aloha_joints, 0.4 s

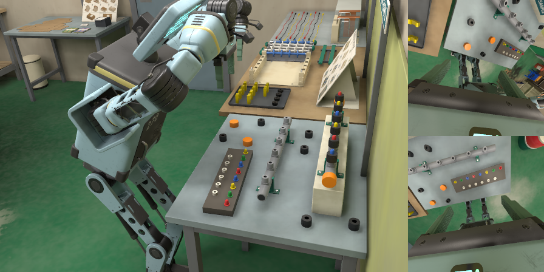R joints 144 22 -74 89 -61 115 -103, 422 -92 398, 0 0 -100, 0 -100 0, 110. L joints 55 109 -9 114 138 -90 36, 335 398 298, 5 -45 -89, 22 -87 45, 110. Torso joints 419. Base. Camera 773 -1207 855, -32 81 -49, 94 33 -8
[0.952, 1.895, -0.151, 1.987, 2.406, -1.565, 0.636, 1.00, 2.516, 0.391, -1.293, 1.554, -1.065, 2.007, -1.794, 1.00, 0.419, 0.000, 0.000, 0.000]

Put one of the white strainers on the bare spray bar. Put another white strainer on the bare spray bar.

[1.249, 1.693, -0.442, 2.064, 2.367, -1.558, 0.739, 1.00, 2.517, 0.390, -1.293, 1.553, -1.065, 2.008, -1.794, 1.00, 0.419, 0.000, 0.000, 0.000]
